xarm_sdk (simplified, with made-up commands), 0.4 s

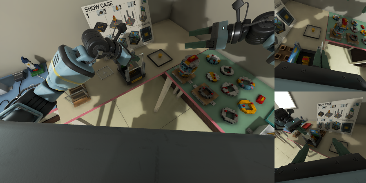R 608 -199 251, 33 85 -41, 93 -36 0, 80. L 571 27 169, 44 -62 -66, -81 -58 1, 2. Base. Head 3 60. Camera 184 3 525, 50 3 -87, 5 -100 0
right.set_servo_cartesian([607.8, -199.0, 251.1, 179.6, -66.0, 69.4])
right.set_gripper_position(617)
left.set_servo_cartesian([570.9, 26.9, 169.4, 179.6, -49.1, -54.0])
left.set_gripper_position(16)
base.move(0.0, 0.0, 0.0)
head.move(3.0, 60.1)

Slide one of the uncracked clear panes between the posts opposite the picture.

right.set_servo_cartesian([607.8, -198.9, 251.2, 179.9, -66.1, 69.1])
left.set_servo_cartesian([569.7, 28.9, 124.2, 180.0, -50.4, -54.3])
left.set_gripper_position(1)
head.move(3.1, 60.0)
